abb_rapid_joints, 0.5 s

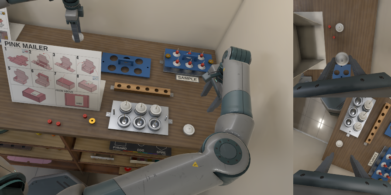R joints 98 41 -99 61 -83 89 -116, 745 -417 227, 0 0 -100, 71 71 0, 67. L joints 87 36 -84 73 86 -93 -16, 731 291 183, 0 0 -100, 79 61 0, 55. Torso joints 788. Base. Camera 171 -388 950, 50 22 -84, 55 -83 12
T_ROB_R: MoveAbsJ [98.2,41.3,-99.1,61.3,-82.9,89.3,-115.5], vmax, fine, tool0;
T_ROB_R: g_MoveTo 66.6;
T_ROB_L: MoveAbsJ [87.1,36.0,-84.2,72.6,86.4,-93.0,-15.9], vmax, fine, tool0;
T_ROB_L: g_MoveTo 54.7;
Set_torso [788.4];
Set_base [0.0,0.0,0.0];

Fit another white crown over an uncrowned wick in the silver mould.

T_ROB_R: MoveAbsJ [98.2,41.4,-99.1,61.4,-82.9,89.3,-115.5], vmax, fine, tool0;
T_ROB_L: MoveAbsJ [87.8,21.7,-84.9,67.8,86.4,-92.8,-21.2], vmax, fine, tool0;
T_ROB_L: g_MoveTo 44.8;
Set_base [-0.1,0.1,0.0];
